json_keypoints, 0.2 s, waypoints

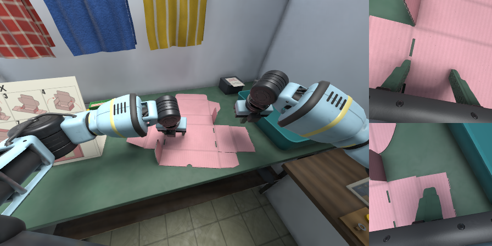R 639 -186 863, 38 -4 -92, 8 -99 8, 0. L 590 105 798, 40 3 -92, 7 -100 0, 70. Base. Head 7 44. Camera 222 11 1221, 71 9 -69, 13 -99 0
{"right": {"points": [592.9, -180.7, 973.2, 638.3, -176.1, 861.7, 639.8, -196.0, 863.3]}, "left": {"points": [542.0, 100.9, 907.7, 593.0, 59.6, 797.6, 586.3, 149.5, 797.7]}, "base": [0.0, 0.0, 0.000], "head": [0.129, 0.768]}

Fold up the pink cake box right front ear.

{"right": {"points": [578.4, -223.8, 945.4, 623.0, -221.3, 833.6, 624.6, -241.1, 835.5]}, "left": {"points": [542.9, 100.9, 895.7, 592.1, 59.5, 784.8, 585.4, 149.3, 784.8]}}
